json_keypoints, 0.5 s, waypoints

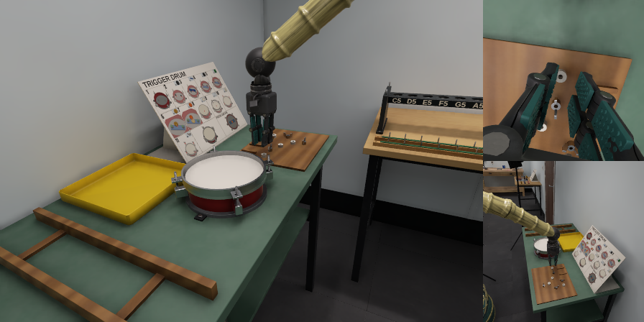R 829 -329 65, 0 1 -100, 98 -20 0, 24. Base. Camera 491 482 417, 41 -80 -44, -90 -43 -6
{"arm": {"points": [828.7, -330.2, 185.4, 807.4, -324.8, 65.5, 850.1, -333.7, 65.4]}, "base": [0.0, 0.0, 0.000]}

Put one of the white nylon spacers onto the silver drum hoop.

{"arm": {"points": [824.6, -330.8, 141.5, 803.6, -325.5, 21.5, 846.3, -334.5, 21.6]}}
